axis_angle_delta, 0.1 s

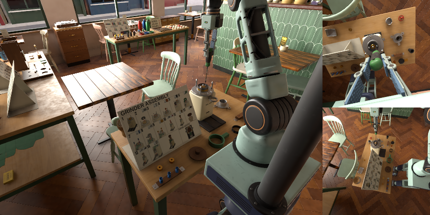R 512 -278 423, -2 0 -100, 7 -100 0, 32. Base. Camera -136 486 734, 68 -46 -57, -58 -82 -3

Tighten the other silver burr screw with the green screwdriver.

position: 0.0 1.2 0.5; rotation: 0.00 0.00 1.00 27.8; gripper: 0.0
base: 0.0 0.0 0.0
